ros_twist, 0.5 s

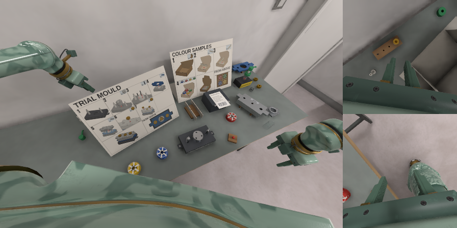R 339 -395 93, -1 0 -100, -96 -28 1, 63. L 457 482 204, 29 -7 -96, -23 -97 0, 21. Base. Camera 119 14 612, 55 11 -83, 19 -98 0

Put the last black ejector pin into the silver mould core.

right_twist: {linear: {x: 0.000, y: 0.000, z: 0.000}, angular: {x: 0.00, y: 0.00, z: 0.00}}
right_gripper: {position: 0.063}
left_twist: {linear: {x: 0.014, y: 0.144, z: -0.183}, angular: {x: 0.01, y: 0.00, z: 0.00}}
left_gripper: {position: 0.021}
cmd_vel: {linear: {x: 0.000, y: 0.000}, angular: {z: 0.000}}
